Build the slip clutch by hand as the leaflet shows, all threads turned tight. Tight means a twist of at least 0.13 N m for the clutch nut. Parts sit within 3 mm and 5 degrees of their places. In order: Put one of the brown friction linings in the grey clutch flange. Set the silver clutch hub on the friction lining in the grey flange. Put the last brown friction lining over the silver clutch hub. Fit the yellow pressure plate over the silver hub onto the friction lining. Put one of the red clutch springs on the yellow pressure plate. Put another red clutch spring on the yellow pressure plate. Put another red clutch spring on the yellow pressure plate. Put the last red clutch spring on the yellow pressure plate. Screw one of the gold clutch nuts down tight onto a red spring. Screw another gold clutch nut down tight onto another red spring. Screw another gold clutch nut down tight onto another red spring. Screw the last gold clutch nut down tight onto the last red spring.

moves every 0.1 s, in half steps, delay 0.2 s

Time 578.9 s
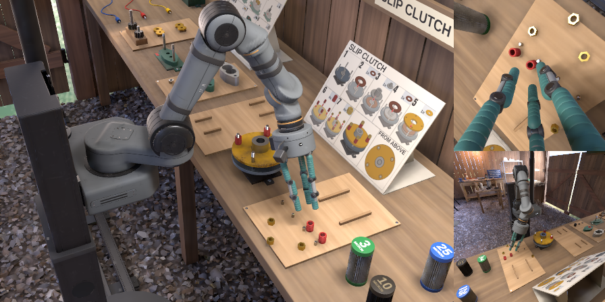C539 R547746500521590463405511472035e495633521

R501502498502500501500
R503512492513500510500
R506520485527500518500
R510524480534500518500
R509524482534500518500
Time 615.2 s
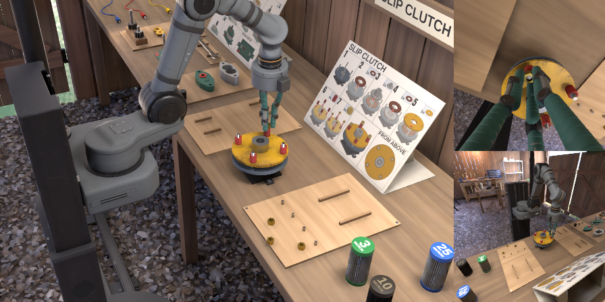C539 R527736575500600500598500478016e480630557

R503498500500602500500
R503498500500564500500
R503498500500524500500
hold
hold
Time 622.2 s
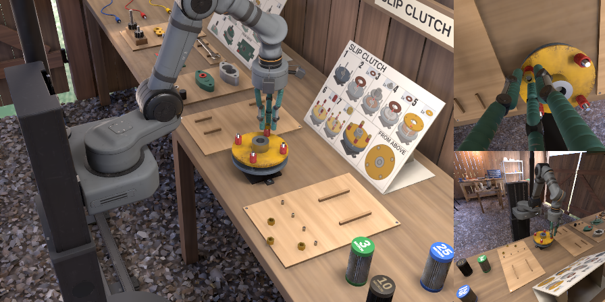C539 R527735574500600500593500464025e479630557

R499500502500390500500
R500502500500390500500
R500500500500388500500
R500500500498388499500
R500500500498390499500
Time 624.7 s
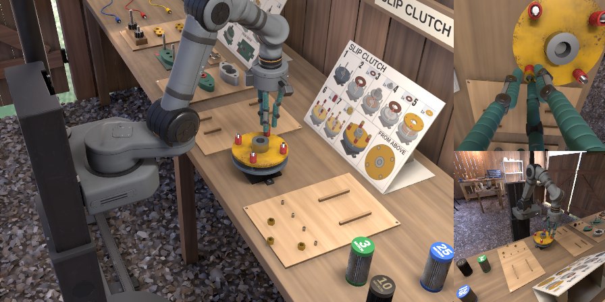C539 R527735575500600500471500404025e487631543

hold
hold
R500500500500512500484
R500500500500528500500
R500500500500562500500
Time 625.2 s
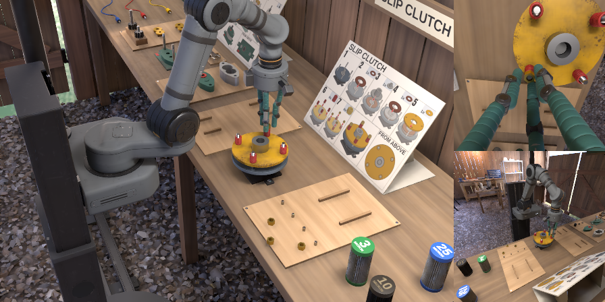C539 R527735575500600500465500406023e487631543

R499500502502594501500
R500500500502608501500
R500500500502612501500
R500500500500610500500
R500500500500610500500
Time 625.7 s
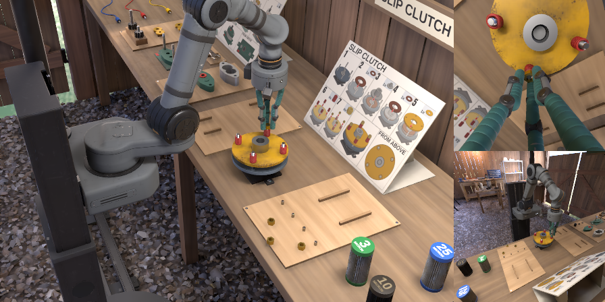C539 R527735575500600500405500469016e486631545

R501500498502612501500
R501500498502610501500
R501500498502610501500
R501500498502612501500
R501500498502610501500
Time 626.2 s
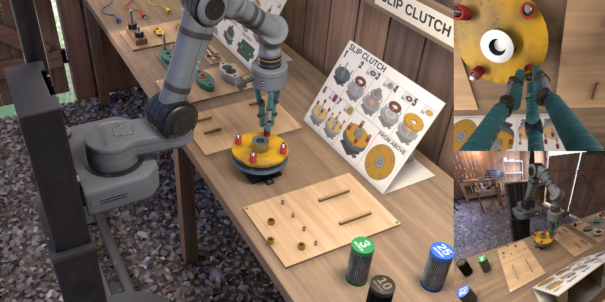C539 R527735575500600500419500559016e484630548

R501500498500612500500
R501500498500612500500
R501500498502612501500
R503500500502610501500
R503500500500610500500
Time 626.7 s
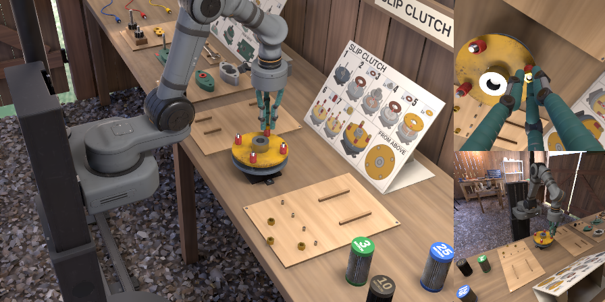C539 R527736575500600500521500598016e482630551

R503500500500610500500
R503500500500610500500
R503500500500612500500
R503500500500604500500
R501500498500566500500
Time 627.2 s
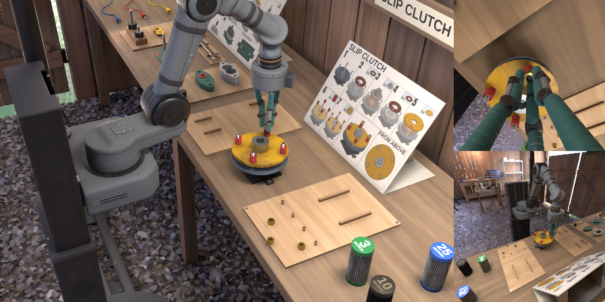C539 R527736575500600500595500533016e481630555

hold
hold
hold
R501500498501502498515
hold
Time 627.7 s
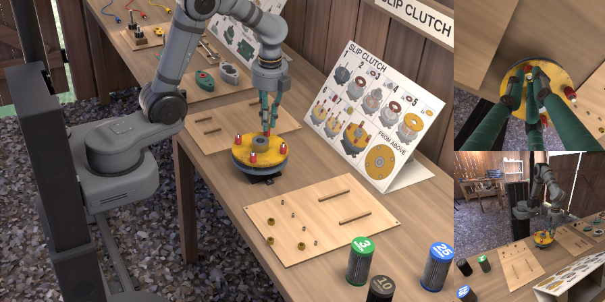C539 R527736575500600500599500514017e480630556

R501500498500500500500
hold
hold
R499500502
R500488497500492500500
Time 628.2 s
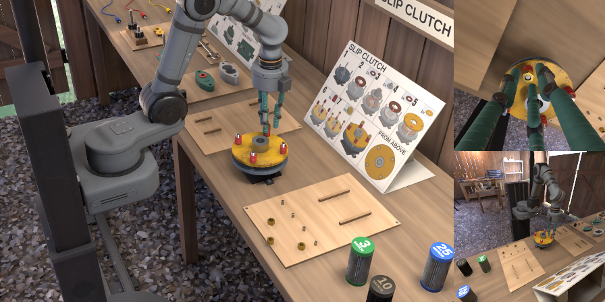C539 R527736574500600500599500513031e480630556

R498468489500478500500
R499462464494458501500
R500476430488436503500
R501492408484420505500
R500500400482416507500
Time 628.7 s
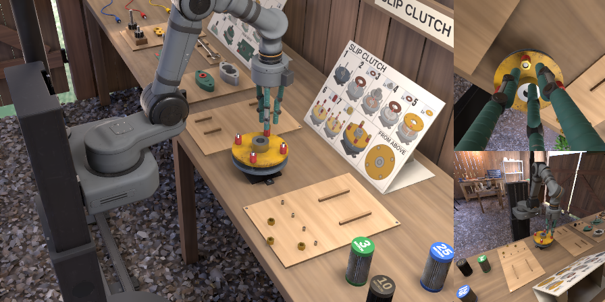C539 R527729566500600496590502543031e478628551

R498504399483416510500
R500506400482416514500
R502514401481416516500
R502522401481416518500
R499532404482416521500
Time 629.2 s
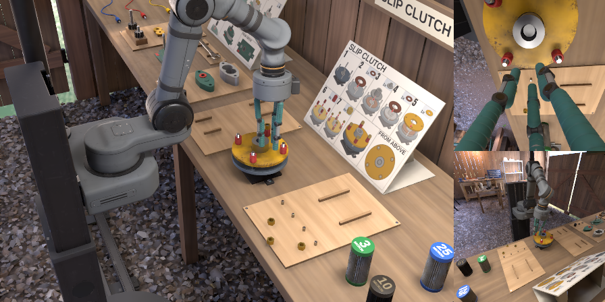C539 R526731539499598480532519593031e478627540

R500540410482418524500
R499548414482418527500
R500554420482420527500
R500552430485430526500
R500540447489446522500
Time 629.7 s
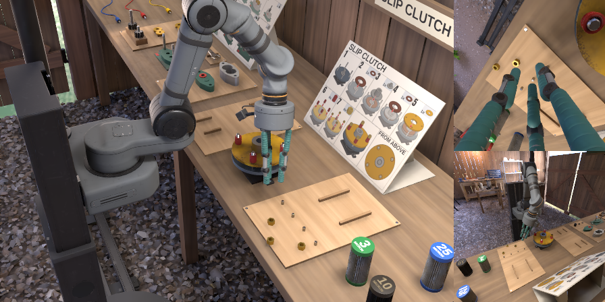C539 R526744513498593463446530579031e488630534

R500526467492466514500
R500510487496486505500
hold
hold
R500500500
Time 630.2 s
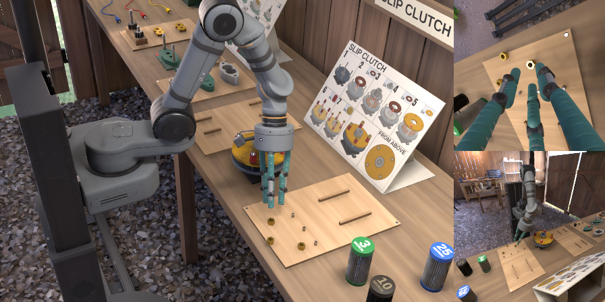C539 R526749507499591459428528564031e494632533

R500502497502500501500
R499512492514500501500
R498522486530500500500
R497526480538500499500
R499526482540500497500
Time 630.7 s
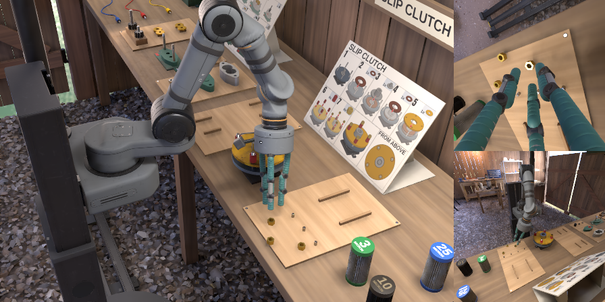C539 R525751506498595469428521567031e494632527

R499526484540500497500
R499524484537500498500
R501524488
R501522496508500499500
R500518503
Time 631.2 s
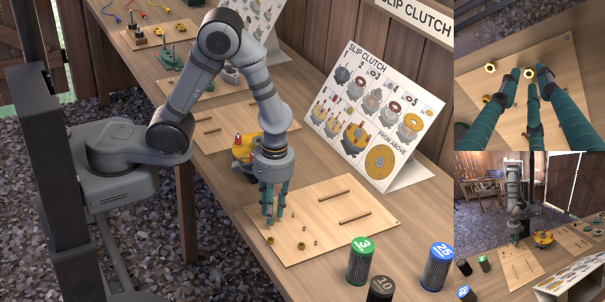C539 R525758501500600499429501570031e496633508

R500514500
hold
R500502500
hold
hold
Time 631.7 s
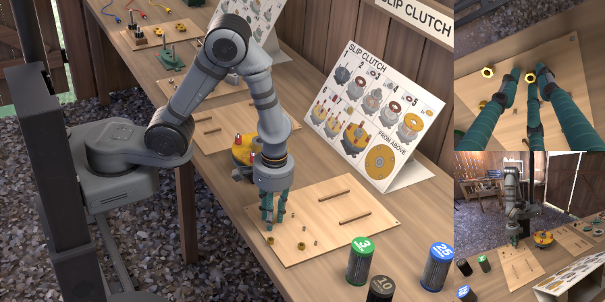C539 R525761501500600500429500570031e498634507

R500500500500500500478
hold
hold
hold
hold
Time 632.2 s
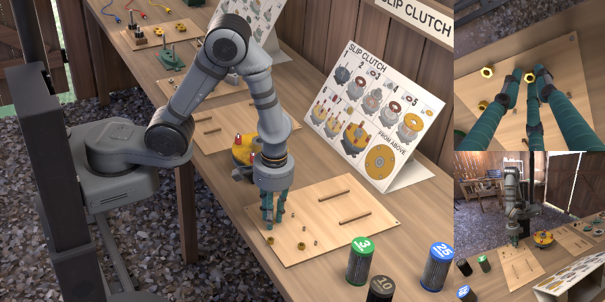C539 R525761502500600500429500570017e498634507

hold
hold
hold
R500496500500498500500
R499472502500488500500
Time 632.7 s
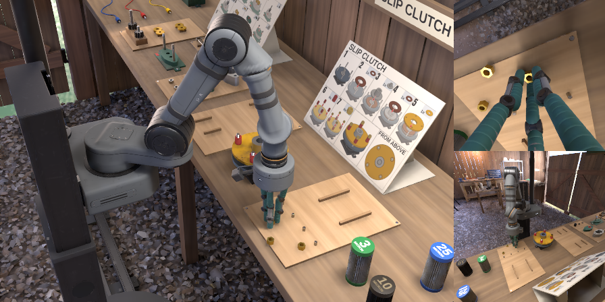C539 R525761502500600500429500570016e498634507

R498446506500472500500
R492428527500442500500
R487426550499414502500
R483434570499400502500
R480442580499398502500
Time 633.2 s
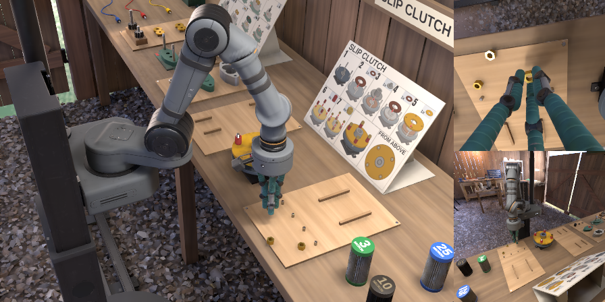C539 R524747507501600499407501536016e484628511

R479444584502398501500
R478446586502398501500
R477456590500398503500
R477468590500402503500
R480482580502414501500
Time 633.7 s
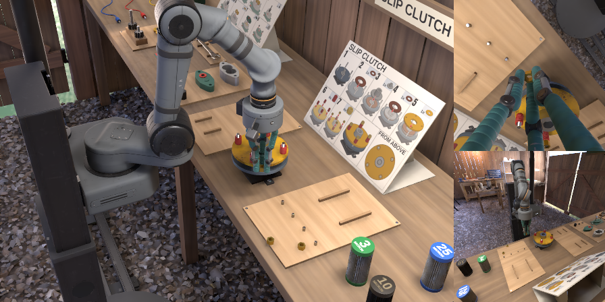C539 R518731532500600499422500438016e471625516

R482494564502432501500
R491500536502462501500
R498500513
hold
hold
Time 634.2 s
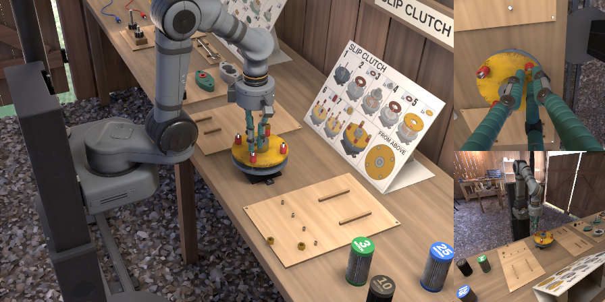C539 R515730543500600500453500412016e470625520

R500508500500488500500
R499514502498474499500
R499516502498470499500
R498516499500474500500
R498516499501484498500
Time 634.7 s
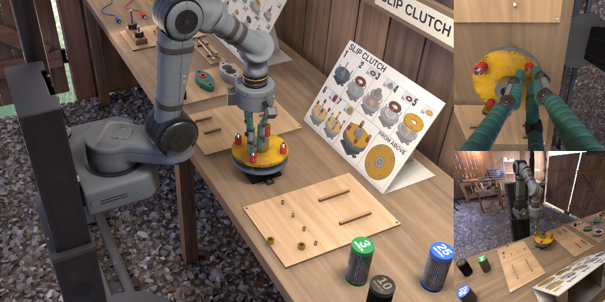C539 R515732543500600499467499406016e472626520

R500514500
R500508500500500500500
hold
hold
R500508500502546501500
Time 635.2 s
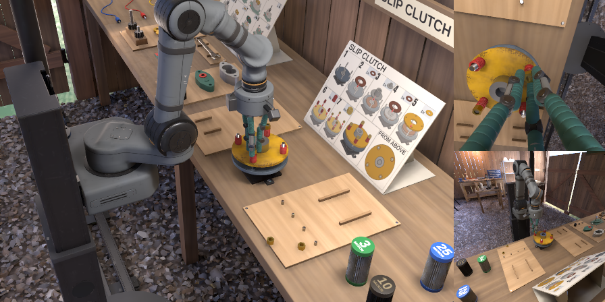C539 R515734543500600500474500403016e473626520

R500508500502594501500
R500508500500612503500
R500508500500612503500
R500508500502612501500
R500508500500614500500
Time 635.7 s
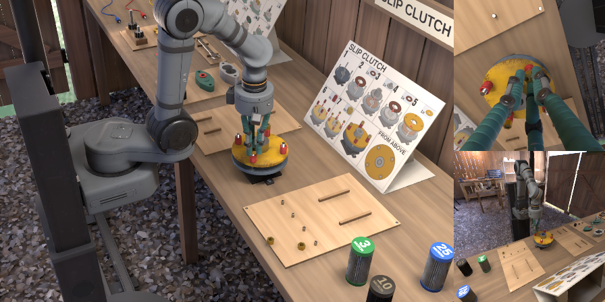C539 R515734543500600500415500447016e472626523

R501508498500614503500
R501508498500612503500
R501508498502612501500
R501508498500614500500
R501508498500612500500
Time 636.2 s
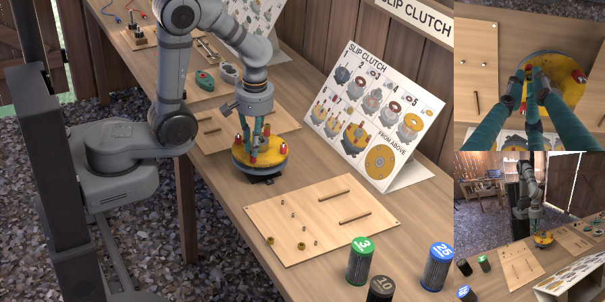C539 R515734543500600500412500547016e470625527

R501506498502614501500
R501506498502614501500
R501506498500614500500
R501506498500614500500
R501506498500614500500
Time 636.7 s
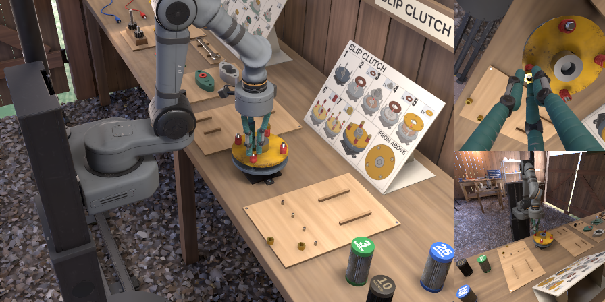C539 R515735543500600500496500600016e468625533

R501506498502614501500
R501506498502614501500
R501506498500612500500
R501506498500612500500
R502506497500614500500
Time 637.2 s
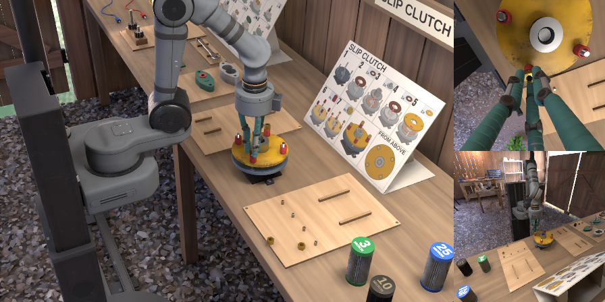C539 R515735543500600500589500545016e467625538

R502506497500614500500
R502506497500614500500
R502506497500612500500
R502506497500612500500
R502506497500604500500
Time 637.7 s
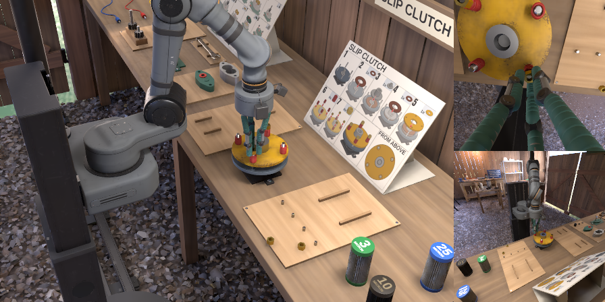C539 R515735543500600500589500454016e467626544

R502506497500568500500
hold
R502506497500506500500
hold
R502506497500496500510
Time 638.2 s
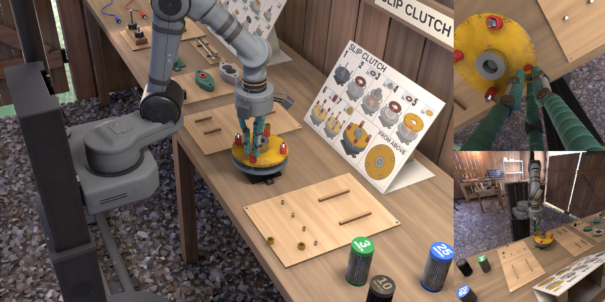C539 R515735543500600500556500417016e467626546

R502506497500476500509
R502506497498452499500
R500500500498422499500
R499498502498400499500
R500500500499392502500
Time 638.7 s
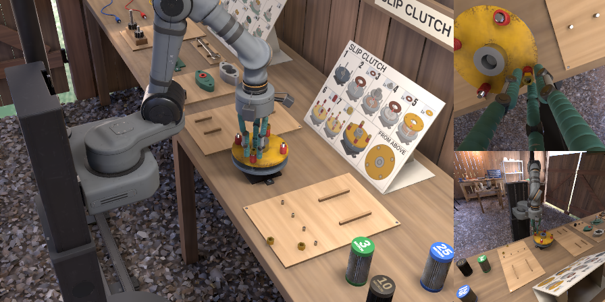C539 R515736543500600500587500450025e467626544

R501500498499388502500e505498476
R500500500500388500500
R500500500500390500500
R499500502500390500500
R499500502500388500500
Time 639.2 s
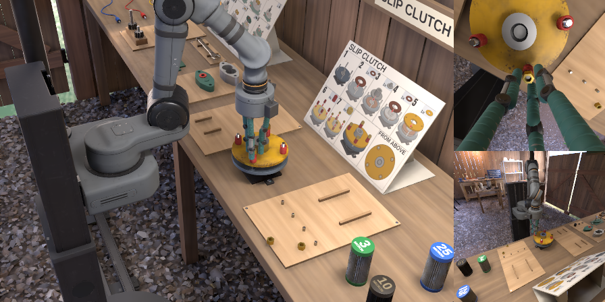C539 R515735543500600499587500550025e468625539

R500500500500390500500
R500500500500388500500
R500500500500390500500
R500500500500390500500
R500500500499390502500
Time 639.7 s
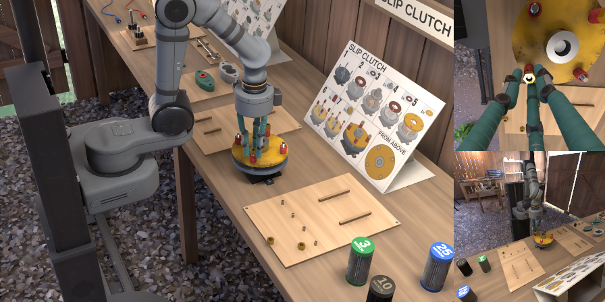C539 R515735543501600500501500600025e468625534

R500500500499390502500
R500502500500392500500
R500502500500388500500
R500500500500390500500
R500500500500390500500
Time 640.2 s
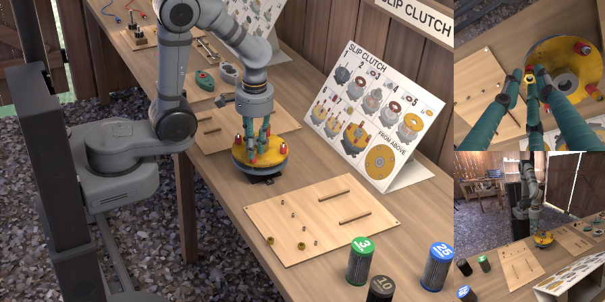C539 R515736543500600499420501559025e470625528

R500500500500390500500
R500500500500390500500
R500500500500390500500
R500500500500390500500
R500500500498388499500
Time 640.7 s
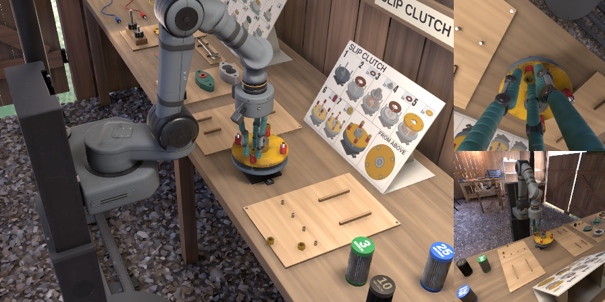C539 R515736543500600500413500451025e472626523

R500500500498396499500
R499500502500436500500
R500500500500478500500
R500500500
hold
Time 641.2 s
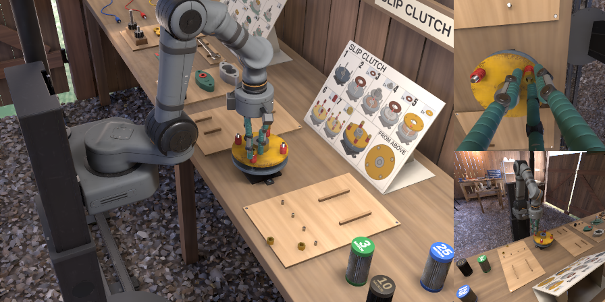C539 R515736543500600500456500410025e473626521

hold
hold
R500500500502524501487
R500500500502552501500
R500500500500580500500
R500500500500600500500
